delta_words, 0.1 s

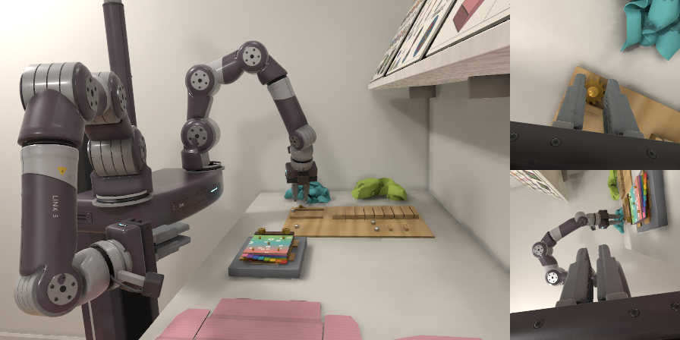R -142 209 658, 59 -2 81, 1 100 1, 12. L 130 308 1298, -3 90 43, 100 0 5, 24. Base. Camera 356, -1 16 99, 100 6 0

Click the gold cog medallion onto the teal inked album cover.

R right 0 L right 1 down 16 near 1 tipaway 0 B500500500
